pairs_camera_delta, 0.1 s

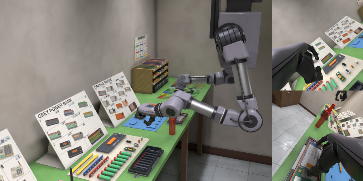R 274 165 1899, 2 95 30, -49 27 -83, 58, tips 15 -3 125, 25 96 126, 5 44 69, -11 41 62, -27 38 56. L 27 149 1392, -37 74 56, 69 62 -37, 10, tips 16 -29 108, 22 -64 110, 5 -43 74, -11 -40 66, -27 -37 59. Base. Camera 758, -2 -95 -30

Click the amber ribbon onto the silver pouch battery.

R: position x=-5 y=-12 z=+0 grip=-1 thumb thumb_x=+0 thumb_y=+1 thumb_z=+0 index index_x=+0 index_y=+0 index_z=+0 middle middle_x=+0 middle_y=+0 middle_z=+4 ring ring_x=+0 ring_y=-1 ring_z=+3 little little_x=+0 little_y=+0 little_z=+3 | L: position x=+0 y=+0 z=+0 grip=+1 thumb thumb_x=+0 thumb_y=+1 thumb_z=+0 index index_x=+0 index_y=+0 index_z=+0 middle middle_x=+0 middle_y=+0 middle_z=+0 ring ring_x=+0 ring_y=+0 ring_z=+0 little little_x=+0 little_y=-1 little_z=+0 | base forward=+0 left=+0 turn_left=+0.0
